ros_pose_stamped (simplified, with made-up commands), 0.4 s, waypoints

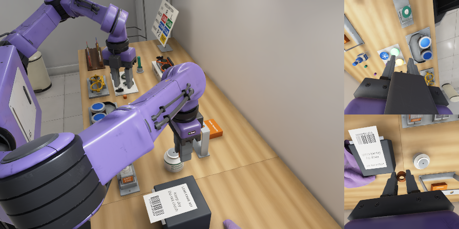R 490 -211 139, 1 0 -100, -3 100 0, 25. L 409 126 177, 0 0 -100, -83 55 0, 35. Base. Camera 308 -641 626, 27 74 -61, 94 -35 -1
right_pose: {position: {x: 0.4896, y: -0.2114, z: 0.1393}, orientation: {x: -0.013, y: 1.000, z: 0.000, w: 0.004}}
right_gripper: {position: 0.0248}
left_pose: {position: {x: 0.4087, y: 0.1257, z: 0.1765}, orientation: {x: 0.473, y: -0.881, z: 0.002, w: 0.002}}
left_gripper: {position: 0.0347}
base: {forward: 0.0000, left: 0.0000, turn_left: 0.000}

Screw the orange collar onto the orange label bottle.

right_pose: {position: {x: 0.3761, y: -0.1607, z: 0.1323}, orientation: {x: -0.164, y: 0.987, z: 0.000, w: -0.001}}
right_gripper: {position: 0.0004}
left_pose: {position: {x: 0.5235, y: 0.1850, z: 0.1310}, orientation: {x: 0.678, y: -0.735, z: 0.000, w: 0.000}}
